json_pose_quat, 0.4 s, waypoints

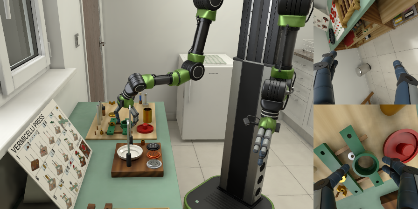R 518 -364 53, -2 1 -100, -44 90 2, 76, tips 0 -47 145, 12 46 147, -12 46 147. L 473 364 168, 67 24 -70, -66 -24 -71, 126, tips 0 75 145, 12 -74 147, -12 -74 147. Base. Camera 1292 731 683, -62 -69 -37, -74 67 1
{"right": {"position": [0.518, -0.364, 0.053], "rotation": [0.006, 0.227, -0.974, -0.007], "gripper": 0.076, "thumb": [0.000, -0.047, 0.145], "index": [0.012, 0.046, 0.147], "middle": [-0.012, 0.046, 0.147]}, "left": {"position": [0.473, 0.364, 0.168], "rotation": [0.317, -0.754, 0.531, -0.221], "gripper": 0.126, "thumb": [0.000, 0.075, 0.145], "index": [0.012, -0.074, 0.147], "middle": [-0.012, -0.074, 0.147]}, "base": [0.000, 0.000, 0.000]}

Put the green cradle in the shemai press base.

{"right": {"position": [0.517, -0.364, 0.047], "gripper": 0.061, "thumb": [0.000, -0.039, 0.145], "index": [0.012, 0.038, 0.147], "middle": [-0.012, 0.038, 0.147]}}
